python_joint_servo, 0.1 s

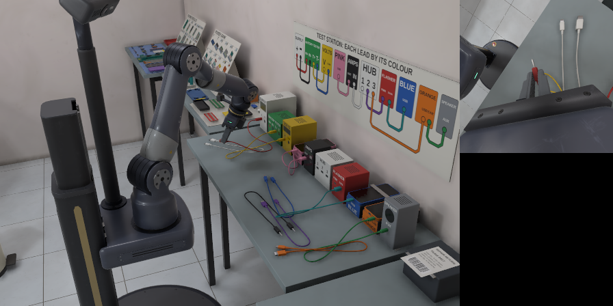R joints -28 33 83 23 76 -123, 392 273 880, -34 24 -91, 60 80 -1, 10. Torso joints 385. Base. Camera -89 -1303 1638, 27 85 -45, 95 -32 -4
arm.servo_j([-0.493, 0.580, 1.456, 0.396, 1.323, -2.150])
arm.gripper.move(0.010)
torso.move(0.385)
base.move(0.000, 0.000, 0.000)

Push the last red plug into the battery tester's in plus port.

arm.servo_j([-0.480, 0.581, 1.442, 0.440, 1.254, -1.954])
arm.gripper.move(0.000)
